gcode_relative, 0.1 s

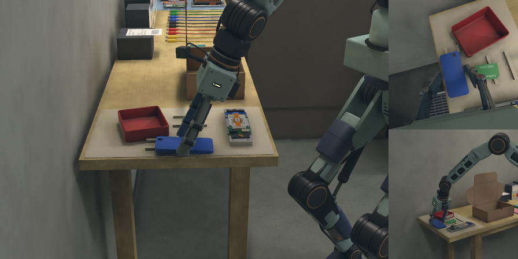R 695 27 25, 36 -21 -91, -50 -87 0, 70. Camera 1170 873 524, -45 -77 -44, -86 51 -1

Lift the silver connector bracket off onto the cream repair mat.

G91 G1 X-0.1 Y0.0 Z0.0
